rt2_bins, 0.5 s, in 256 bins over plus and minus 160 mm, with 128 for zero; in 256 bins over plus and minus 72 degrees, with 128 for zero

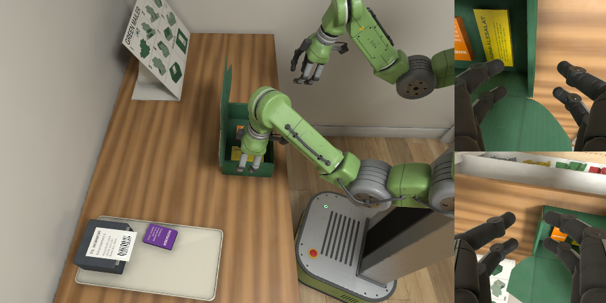R 440 -145 203, 26 0 -96, -48 87 -13, 32, tips 19 -24 146, 18 24 147, -18 24 146, -18 -24 146. L 501 165 119, 18 -3 -98, -31 95 -9, 61, tips 18 39 147, 18 -38 146, -18 -38 146, -18 38 146. Base. Camera 362 624 867, 22 -51 -83, -92 -40 0

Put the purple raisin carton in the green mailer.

0 128 128 128 128 128 128 189 128 128 128 128 128 128 128 128 128 128 128 128 119 214 130 126 132 125 128 128 128 128 128 128 128 128 128 128 128 128 128 128 128 128
